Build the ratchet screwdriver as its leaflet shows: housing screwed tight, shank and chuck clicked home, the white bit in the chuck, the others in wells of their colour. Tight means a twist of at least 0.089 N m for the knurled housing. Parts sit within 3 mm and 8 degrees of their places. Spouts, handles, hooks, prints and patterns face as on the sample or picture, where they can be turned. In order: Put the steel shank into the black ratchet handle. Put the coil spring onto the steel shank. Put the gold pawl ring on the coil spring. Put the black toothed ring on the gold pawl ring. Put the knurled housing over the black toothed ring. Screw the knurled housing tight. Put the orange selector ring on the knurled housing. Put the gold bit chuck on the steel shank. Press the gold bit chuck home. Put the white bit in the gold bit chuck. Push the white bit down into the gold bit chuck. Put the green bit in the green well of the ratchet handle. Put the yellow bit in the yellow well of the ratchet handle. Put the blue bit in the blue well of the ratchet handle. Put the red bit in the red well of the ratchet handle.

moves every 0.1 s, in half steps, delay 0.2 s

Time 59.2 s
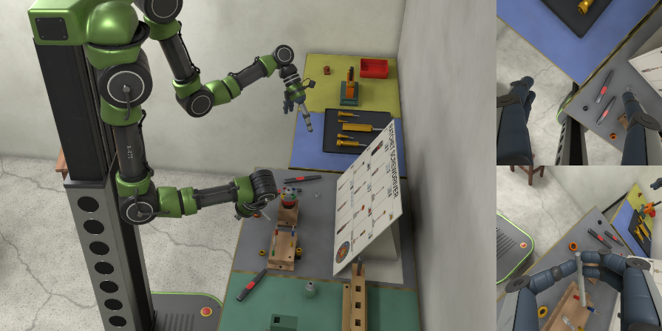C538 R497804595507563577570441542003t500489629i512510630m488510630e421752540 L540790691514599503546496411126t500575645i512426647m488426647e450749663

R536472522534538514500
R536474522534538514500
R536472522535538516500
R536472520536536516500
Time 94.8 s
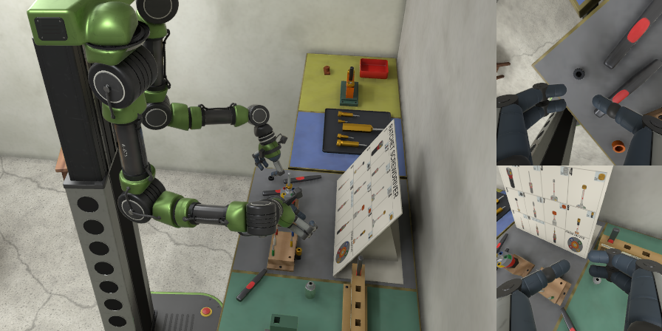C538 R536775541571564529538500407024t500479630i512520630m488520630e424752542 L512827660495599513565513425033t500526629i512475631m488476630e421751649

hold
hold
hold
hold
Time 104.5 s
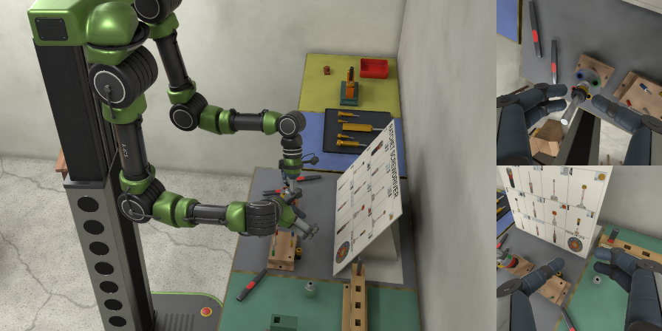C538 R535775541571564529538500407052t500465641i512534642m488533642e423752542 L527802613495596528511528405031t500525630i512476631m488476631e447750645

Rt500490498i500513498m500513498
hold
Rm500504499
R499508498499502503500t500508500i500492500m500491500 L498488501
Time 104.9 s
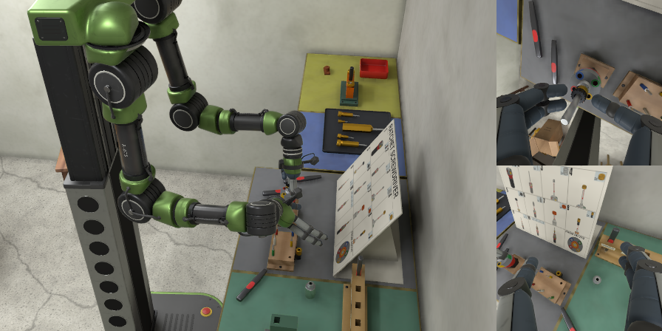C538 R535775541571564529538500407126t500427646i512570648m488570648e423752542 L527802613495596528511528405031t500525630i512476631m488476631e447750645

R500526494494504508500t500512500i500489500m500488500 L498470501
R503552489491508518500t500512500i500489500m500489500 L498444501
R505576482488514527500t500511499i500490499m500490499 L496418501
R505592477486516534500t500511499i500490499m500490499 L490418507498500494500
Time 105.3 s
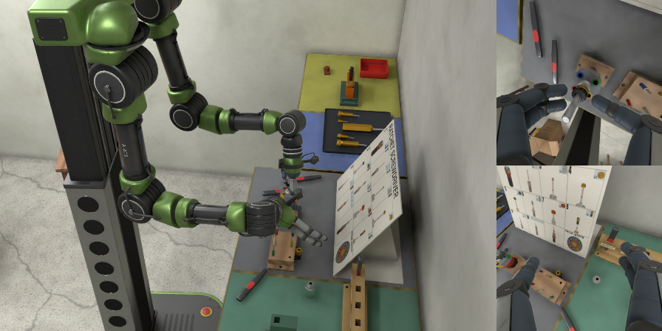C538 R536777541570565528537500407116t500432646i512566647m488565647e424752542 L527800613495596528511528405031t500525630i512476631m488476631e447750645

R507598475485518538500t500512500i500490500m500490500 L479436519495502485500
R507596477486518542500t500513500i500488500m500488500 L466468532492504473500
R506588479487516546500t500513500i500488500m500488500 L455494544488506464500
R505578482488514548500t500512500i500488500m500489500 L455512556487508458500
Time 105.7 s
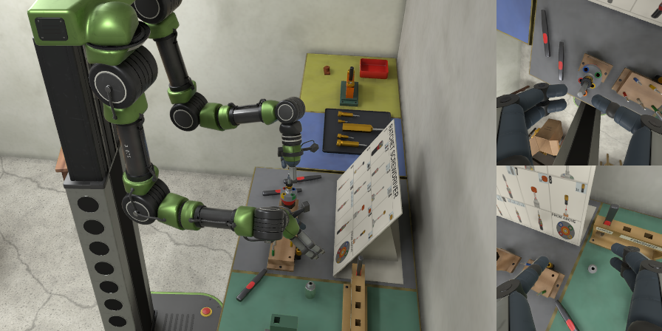C538 R537790537561577518530499405090t500447645i512553647m488553647e427752540 L526789614498596527512527404032t500525630i512476631m488476631e446750645

R505568484488512548500t500512500i500488500m500488500 L463524568486510456500
R505562484489512550500t500510500i500488500m500488500 L480530582487514454500
R507560483490512549500t500505500i500495500m500495500 L497538595488516456500
R508556485492512549500t500504500i500495500m500495500 L513544607490516455500
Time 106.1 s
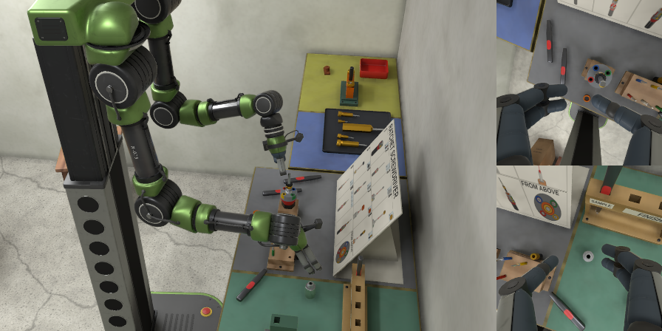C538 R537804534540591509522499403061t500462645i512539647m488539647e436751538 L520789621519596520513517402032t500525630i512476631m488476631e427752652

R508554485494510546500t500503500i500498500 L528548615491516459500
R506546487494508540500t500506499i500495499m500495499 L543548616492516461500
R503536491494506533500t500502500i500498500m500498500 L557544614492516467500
R502524493497504522500t500499500 L567540605492516475500
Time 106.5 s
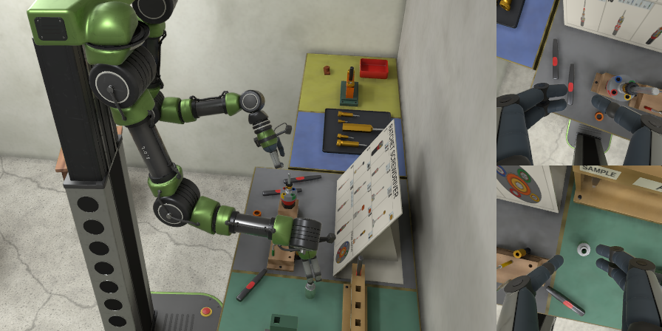C538 R538814531516599503516500401047t500468645i512532647m488532647e449748535 L522796637542590510507508401032t500525630i512476631m488476631e411750652

L574532594493514483500
R498504501499502504500 L573526578494512489500
R498500501 L563518560494508494500
L544510539
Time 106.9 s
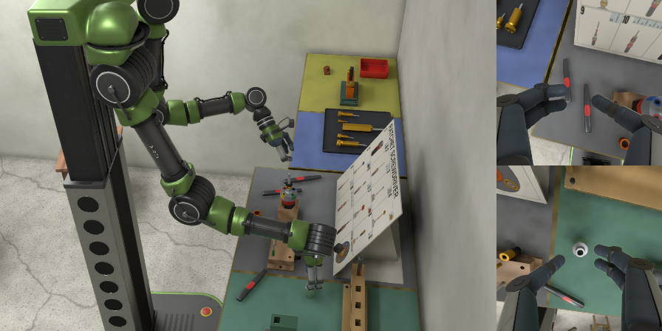C538 R538819530501600500514500401044t500469645i512530647m488530647e458745533 L532802653555583502499503400032t500525630i512476631m488476631e418751648

L524504522
hold
hold
hold
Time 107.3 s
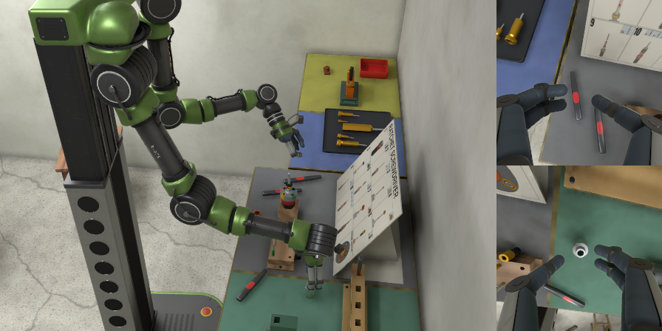C538 R539819530500600500513500401044t500469645i512530647m488530647e458745533 L541805661557582497496500400032t500525630i512476631m488476631e428752651

hold
R498514501
R498532501
R498548501
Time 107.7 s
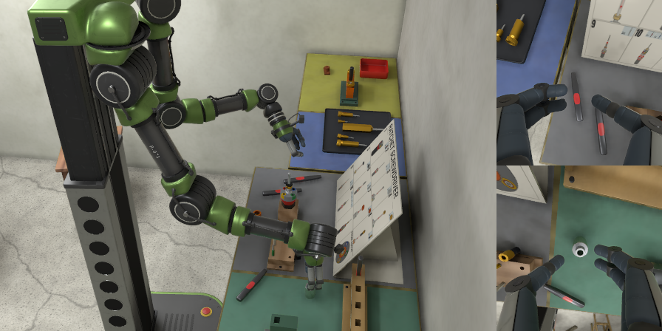C538 R538819530500600500513500401044t500469645i512530647m488530647e458745533 L541805661557582498496500400032t500525630i512476631m488476631e429752651

R498554501
R498548501
R498538501500500500500
R498522501
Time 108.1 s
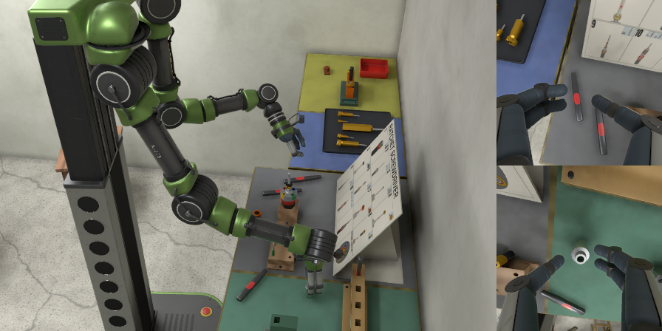C538 R539825530500600500513500401044t500469645i512530647m488530647e460744532 L541805661557582498496500400032t500525630i512476631m488476631e429752651

hold
hold
hold
hold
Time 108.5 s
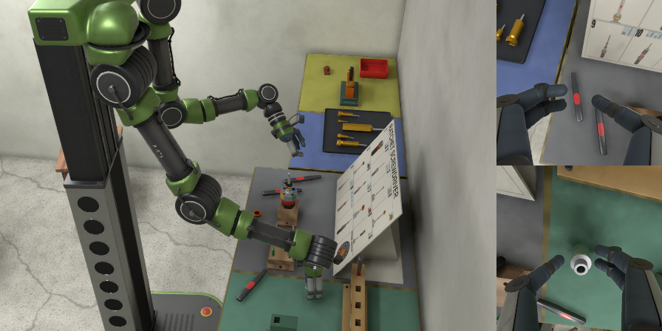C538 R539830530500600500513500401044t500469645i512530647m488530647e462744532 L541805661557582498496500400032t500525630i512476631m488476631e429752651

Rt500504500i500495500m500495500
hold
Rt500504500i500495500m500495500
Rt500504500i500495500m500495500
Rt500504500i500495500m500495500
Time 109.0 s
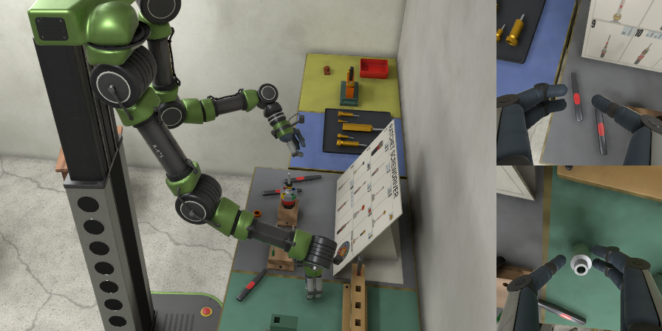C538 R539830530500600500513500401037t500472645i512526647m488526647e462744532 L541805661557582498496500400032t500525630i512476631m488476631e429752651

Rt500504500i500495500m500495500
Rt500504500i500495500m500495500
Rt500504500i500495500m500495500
Rt500504500i500495500m500495500
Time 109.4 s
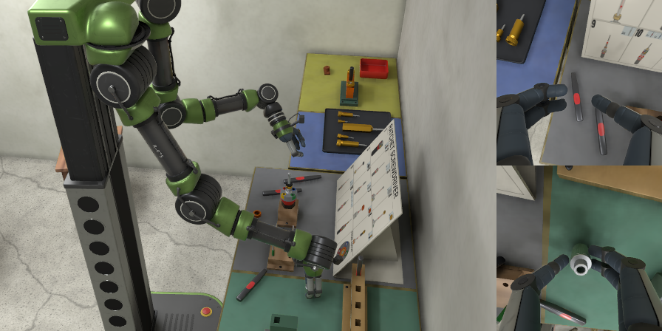C538 R539830530500600500513500401027t500477645i512521647m488521647e462744532 L541805661557582498496500400032t500525630i512476631m488476631e429752651

Rt500499500i500499500m500499500
Rt500503499i500497499m500497499
Rt500507498i500495498m500495498
Rt500510497i500494498m500494498
Rt500509497i500494498m500494498
Ri500493498m500493498
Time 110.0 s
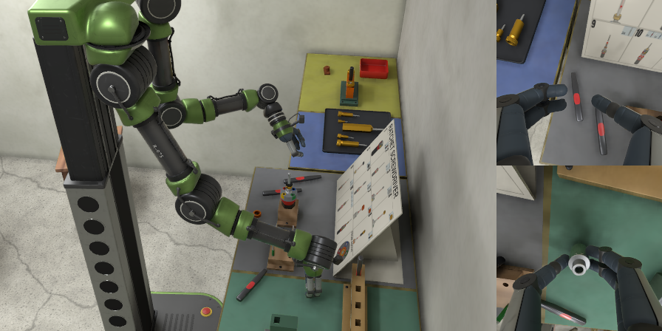C538 R538830530500600500513500401022t500479645i512518647m488518647e462744532 L541805661557582498496500400032t500525630i512476631m488476631e429752651

hold
hold
R498492501
R498486501
R498478501
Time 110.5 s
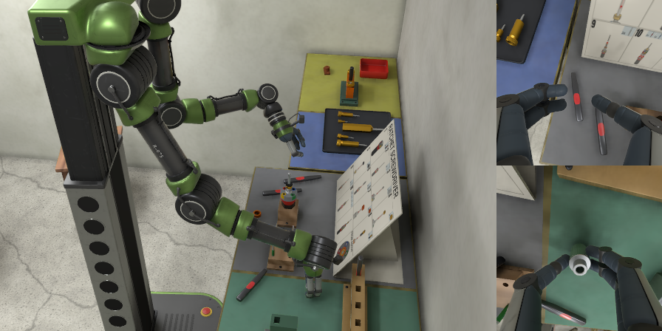C538 R539830530500600500513500401021t500480645i512518647m488518647e462744532 L541805661557582498496500400032t500525630i512476631m488476631e429752651

R497474499
R497478499
hold
hold
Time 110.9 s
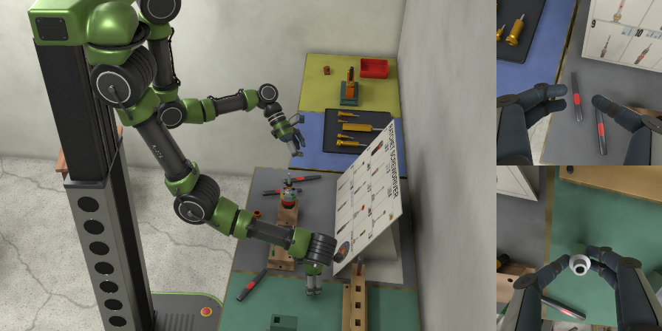C538 R538827530500600500513500401021t500480645i512518647m488518647e461744532 L541805661557582498496500400032t500525630i512476631m488476631e429752651

hold
R498498501
hold
R499498503499498498500
R496496508498488494500
R497494516494474489500
R496490527491454480500
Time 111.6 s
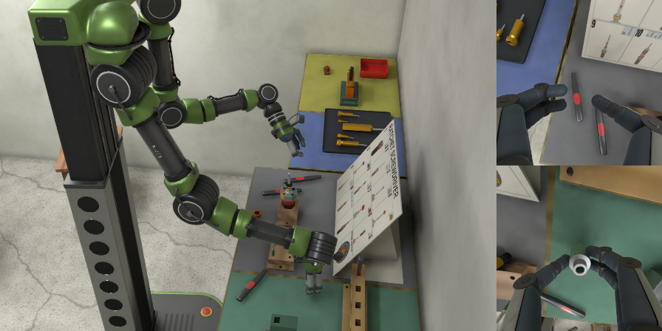C538 R539826530500600500513500401021t500480645i512518647m488518647e461744532 L541805661557582498496500400032t500525630i512476631m488476631e429752651

R495486537487438473500
R494484542485424467500
R494484546484416463500
R494484546483414461500
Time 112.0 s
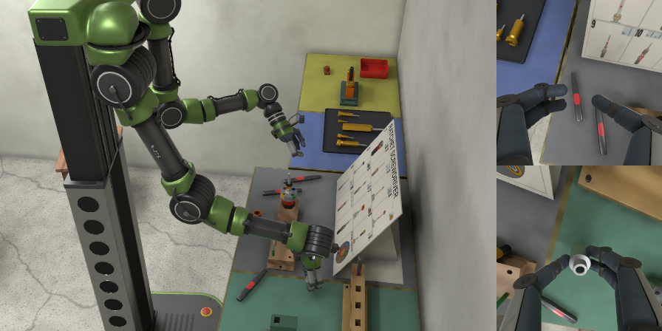C538 R539825533509600497532494405021t500480645i512518647m488518647e457746535 L541805661557582498496500400032t500525630i512476631m488476631e429752651

R494484546483412461500
R494482548483412461500
R497478549482412462500
R497476551482412464500
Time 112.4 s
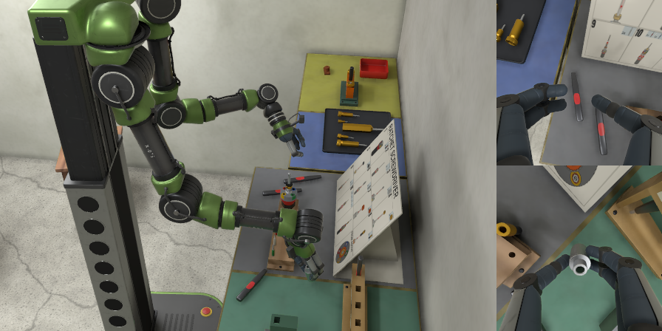C538 R538823540531595497567476430021t500480645i512518647m488518647e449749538 L541805661557582498496500400032t500525630i512476631m488476631e429752651

R498472553480410464500
R499468557479410467500
R500462561477410467500
R502458565474412471500
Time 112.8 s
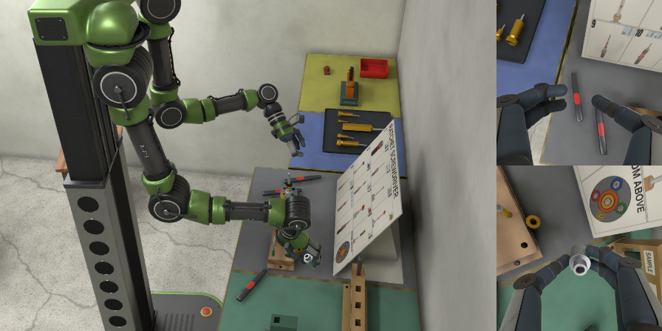C538 R539819548548587508585456471021t500480645i512518647m488518647e441750541 L541805661557582498496500400032t500525630i512476631m488476631e429752651

R504452566474412471500
R505448570471412474500
R507442573471410474500
R508438577469410474500
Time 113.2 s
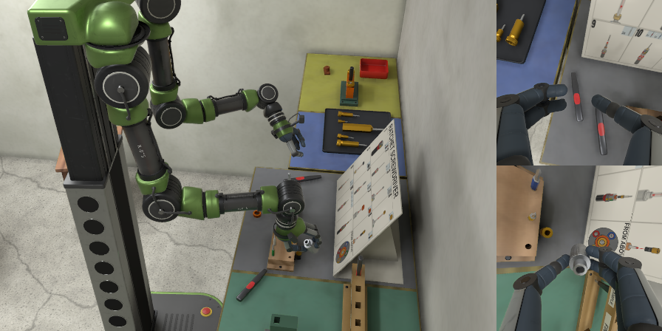C538 R540813558555580522579441518021t500480645i512518647m488518647e436751542 L541805661557582498496500400032t500525630i512476631m488476631e429752651

R506434580467410477500
R505434580466412479500
R500436580465412482500
R496438579464412486500
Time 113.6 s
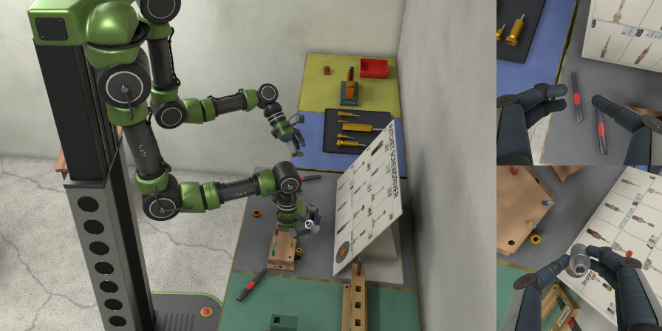C538 R541804570552578535551438560021t500480645i512518647m488518647e436751543 L541805661557582498496500400032t500525630i512476631m488476631e429752651

R489442579463412489500
R485442578460412494500
R481444578460414498500
R474446577456414501500
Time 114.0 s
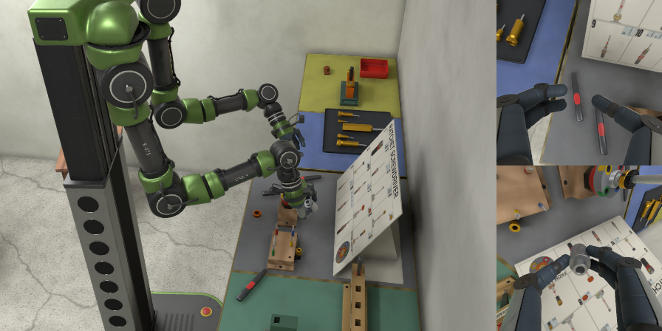C538 R541794583540581542510450586021t500480645i512518647m488518647e439751546 L541805661557582498496500400032t500525630i512476631m488476631e429752651

R470448579456416506500
R464452579452416509500
R460454580451418509500
R458456578451418511500
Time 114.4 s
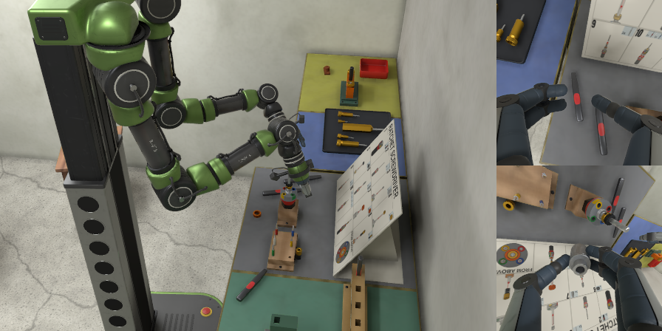C538 R537786595521591537467471590021t500480645i512518647m488518647e445749551 L541805661557582498496500400032t500525630i512476631m488476631e429752651

R458458574453422511500
R465470561459434511500
R471482549469448508500
R480502529478466505500
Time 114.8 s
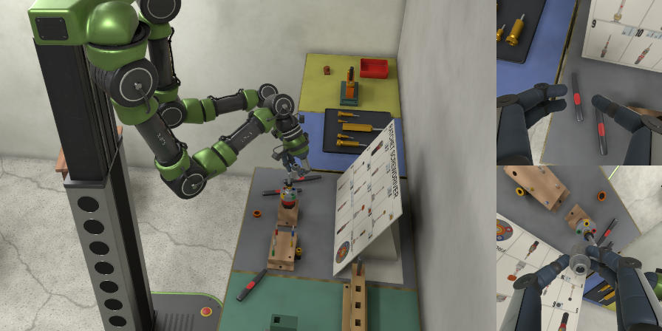C538 R531779607504599517432490572021t500480645i512518647m488518647e450746560 L541805661557582498496500400032t500525630i512476631m488476631e429752651

R488516516488480502500
R493518504
hold
hold
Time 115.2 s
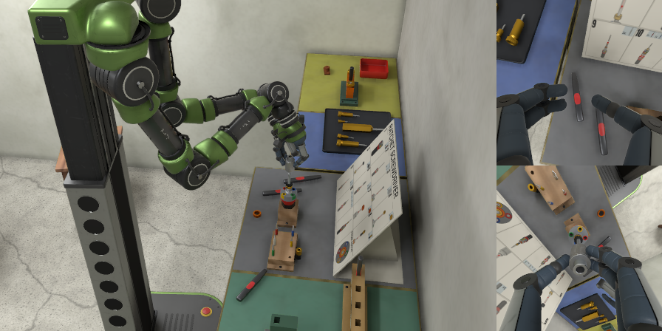C538 R527778613498600502417497556021t500480645i512518647m488518647e452744566 L541805661557582498496500400032t500525630i512476631m488476631e429752651

hold
R497500499
hold
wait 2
R499498496
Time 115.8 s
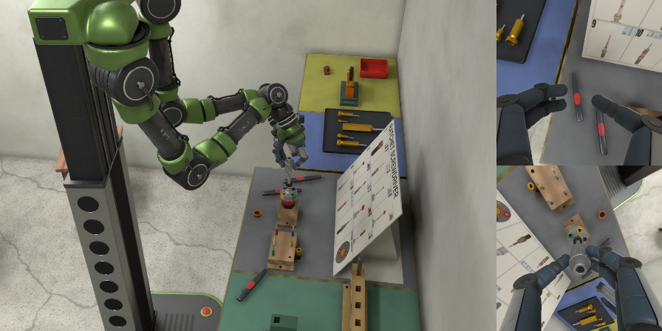C538 R527780614498600501416498554021t500480645i512518647m488518647e452745565 L541805661557582498496500400032t500525630i512476631m488476631e429752651

R498498494
hold
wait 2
R497504499
R499510496
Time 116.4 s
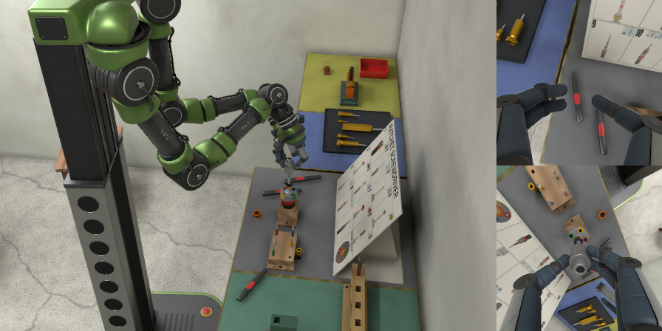C538 R527780613498600501416498554021t500480645i512518647m488518647e451745565 L541805661557582498496500400032t500525630i512476631m488476631e429752651

R499518496
R499524496
R497534497
R497546499
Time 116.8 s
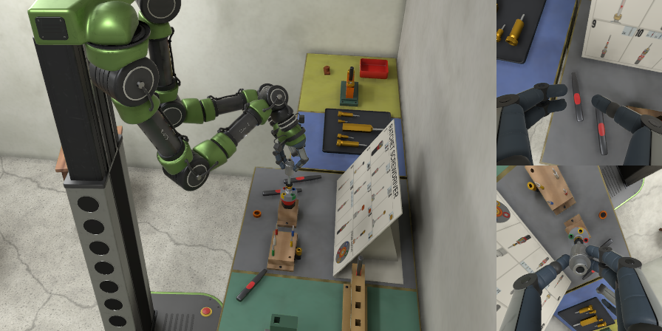C538 R527782613498600501416498554021t500480645i512518647m488518647e451745565 L541805661557582498496500400032t500525630i512476631m488476631e429752651

R497554499
R497560499
R497560499
R497558497
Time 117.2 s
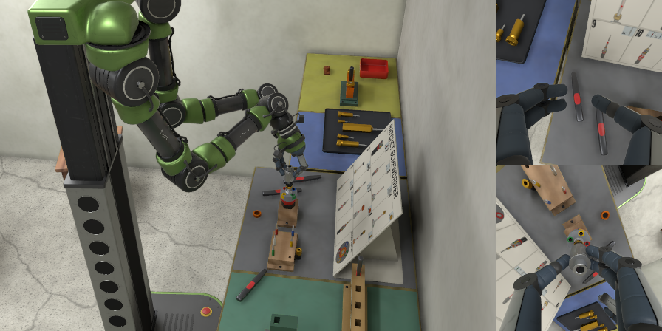C538 R527789613498600501416498554021t500480645i512518647m488518647e450745564 L541805661557582498496500400032t500525630i512476631m488476631e429752651

R497548497
R497536497
R497522499
hold
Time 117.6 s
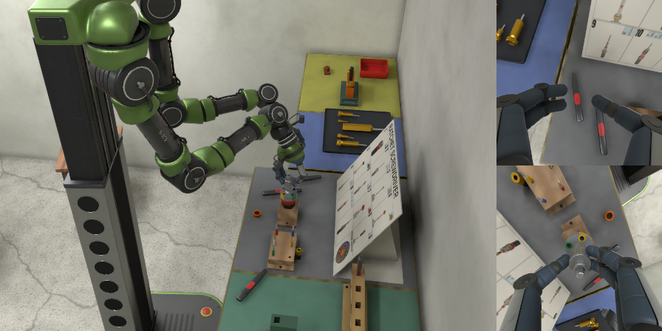C538 R527798613498600501416498554021t500480645i512518647m488518647e450746564 L541805661557582498496500400032t500525630i512476631m488476631e429752651

hold
hold
R497500499499500498500
R497500499497500497500
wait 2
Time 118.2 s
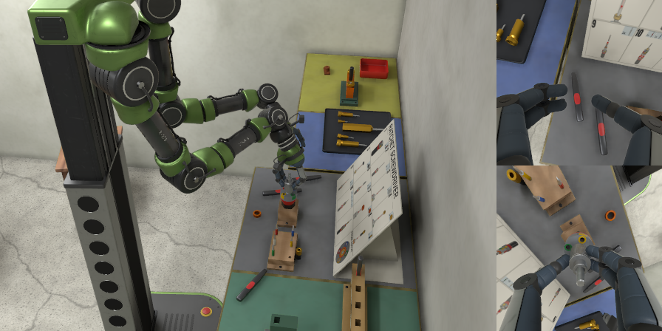C538 R527800613498600501416498554021t500480645i512518647m488518647e450746563 L541805661557582498496500400032t500525630i512476631m488476631e429752651

R497500497499500498500
hold
hold
hold
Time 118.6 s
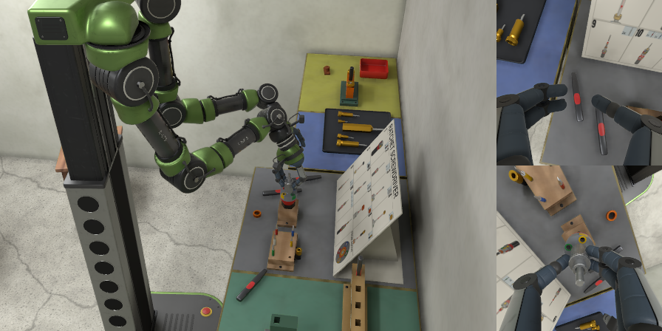C538 R527800613499600500416500554021t500479645i512518647m488518647e449746564 L541805661557582498496500400032t500525630i512476631m488476631e429752651

R497500497500544500500t500510497i500490496m500490496
R497502497500588500500t500511497i500489496m500489496
R497500497500628500500
R497500497500636500500
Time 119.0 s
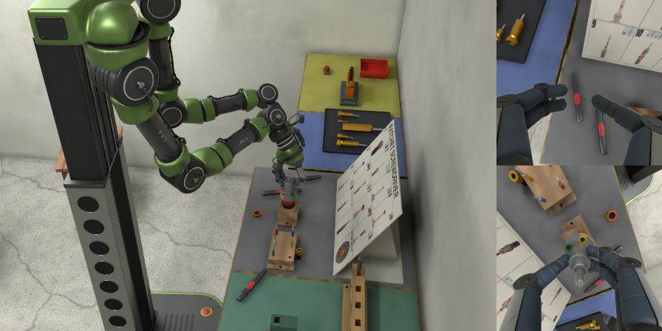C538 R527800613500600500418500557021t500480645i512517646m488517647e449746564 L541805661557582498496500400032t500525630i512476631m488476631e429752651

R497500497498604501500
hold
R497500497498526501500
hold
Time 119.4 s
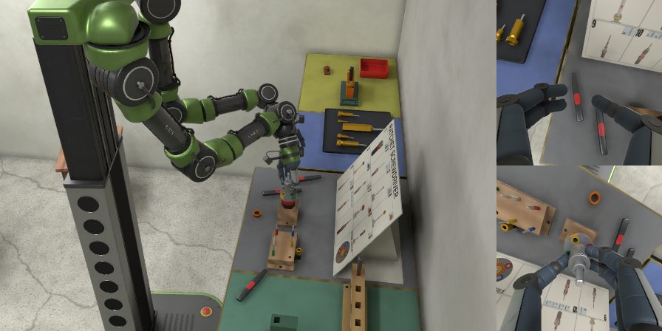C538 R527800613500600501470499595021t500479645i512517646m488517646e458741571 L541805661557582498496500400032t500525630i512476631m488476631e429752651

L497498497
hold
Rt500509497i500493497m500492497
R497500499500498500500t500503499i500497499m500497499
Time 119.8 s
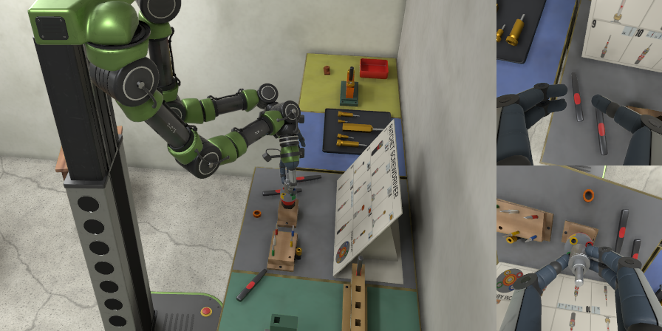C538 R527800613500600500481500598021t500479645i512517646m488517646e459740572 L541805661557582498496500400032t500525630i512476631m488476631e429752651

R497500499500496500500t500499500i500501500m500501500
Rt500498500i500502500m500502500
R497500497500486500500t500497500i500503500m500503500
R499500498500446500500t500496500i500504500m500504500
R499500498500400500500m500504500
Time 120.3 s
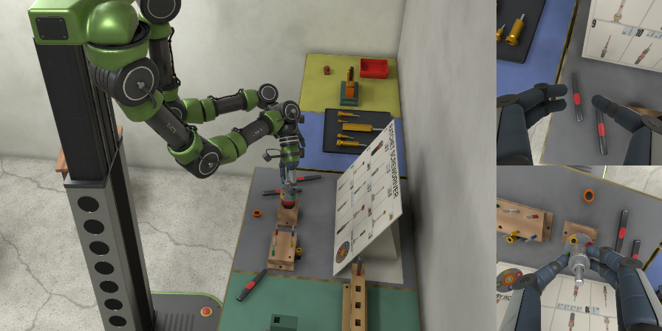C538 R527800613500600500480500598024t500477645i512519646m488519646e459740572 L541805661557582498496500400032t500525630i512476631m488476631e429752651

R500498500502364499500t500499500
R499498498502346499500i500503500m500503500
R499496498501338497500
R499496498501336497500
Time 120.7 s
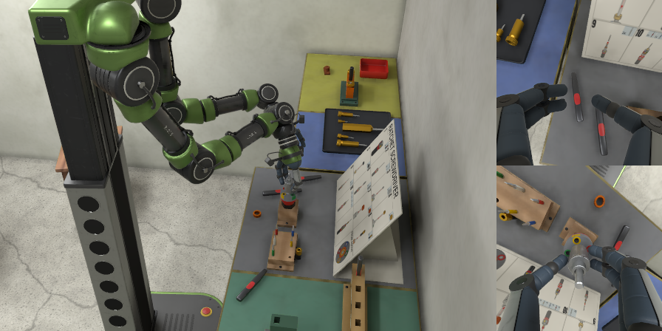C538 R527801613499600500443499582031t500474645i512522646m488523646e454743568 L541805661557582498496500400032t500525630i512476631m488476631e429752651

R500496500501340496500m500501500
R500498500501348496500t500499500i500501500
R502498499503386495500
R502496499503430495500
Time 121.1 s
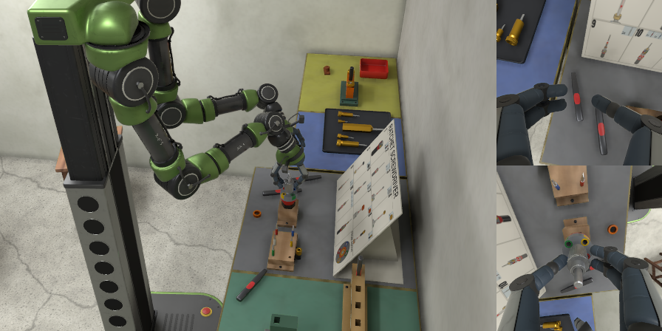C538 R527800613498600500400498509033t500474645i512524646m488525647e445748558 L541805661557582498496500400032t500525630i512476631m488476631e429752651

hold
hold
hold
hold
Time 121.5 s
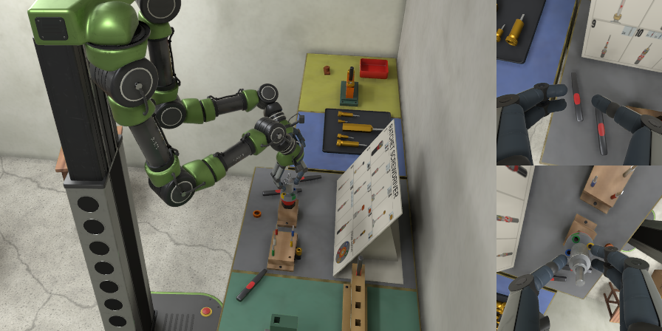C538 R527800614500600500408500460035t500473645i512525646m488525647e442749554 L541805661557582498496500400032t500525630i512476631m488476631e429752651

R499500496500502500500t500502500i500498500m500498500
R501500496500504500500t500504500i500495500m500495500
R501500496500506500500t500504500
R499498498500514500500t500504500i500495500m500495500
R499498498500548500500t500504500i500495500m500495500
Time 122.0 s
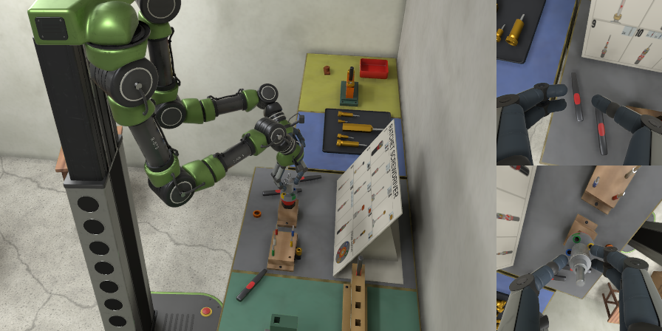C538 R527800613500600500409500459031t500475645i512523646m488523647e442749554 L541805661557582498496500400032t500525630i512476631m488476631e429752651

R497500499498590501500t500504500i500495500m500500499
R499500496500628500500t500501500i500499500m500499500
R499498498500650500500t500505498i500497498m500495498
R499498498499660498500t500510496i500493497m500491497
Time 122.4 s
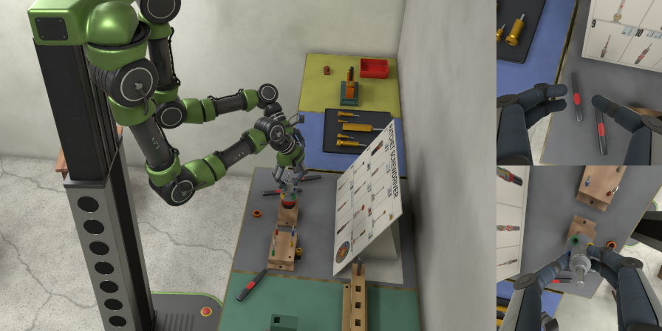C538 R527800613499600500402499478023t500479646i512519647m488520647e443749555 L541805661557582498496500400032t500525630i512476631m488476631e429752651

R499496498499664496500t500513495i500492497m500489497
R499496498497664497500
R497496499497662499500
R499494496497626499500
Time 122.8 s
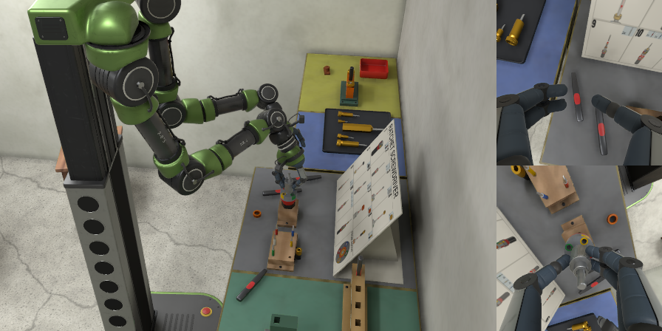C538 R527801613499600501418498557021t500480645i512518646m488519646e450746564 L541805661557582498496500400032t500525630i512476631m488476631e429752651

hold
R499496496498534501500t500510497i500493498m500491497
R497496497t500507498i500495499m500493498
hold
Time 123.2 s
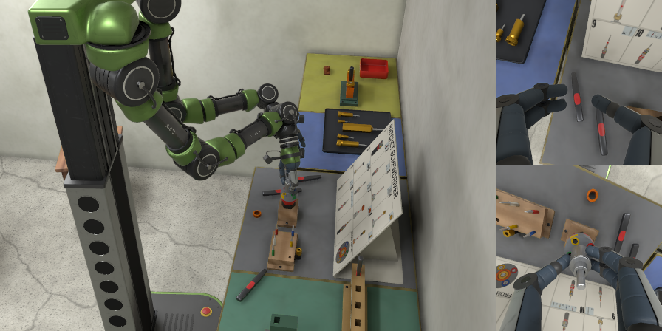C538 R527801613500600500476500597021t500480645i512517646m488519646e459740571 L541805661557582498496500400032t500525630i512476631m488476631e429752651

hold
Rt500506498i500496499m500494498
R497498499500496500500t500503499i500498499m500497499
Rt500499500i500501500m500501500
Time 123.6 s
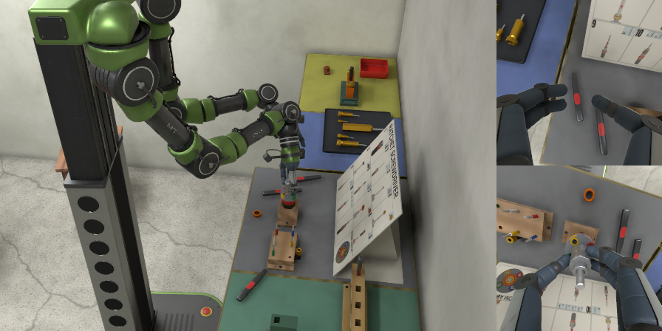C538 R527800612500600500481500598021t500480645i512518646m488519647e459740572 L541805661557582498496500400032t500525630i512476631m488476631e429752651

R497498499500486500500t500498500i500502500m500502500
R497498499500446500500t500497500i500503500m500503500
R500498500500400500500t500496500i500504500m500504500
R500498500500364500500t500497500
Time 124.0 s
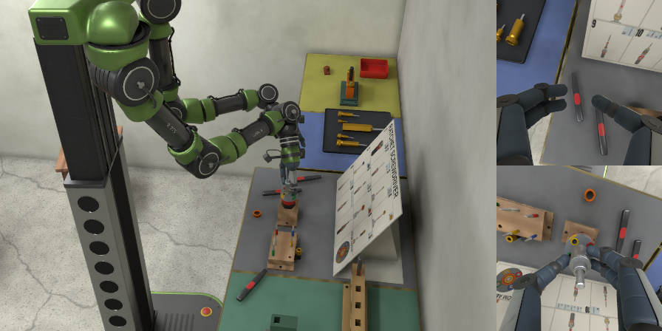C538 R527800613500600500479500598025t500478645i512519646m488521647e459740572 L541805661557582498496500400032t500525630i512476631m488476631e429752651

R499498498500346500500t500499500i500503500m500503500
R499498498501338497500t500499500i500503500
R499498498501336497500
R499498498501340497500
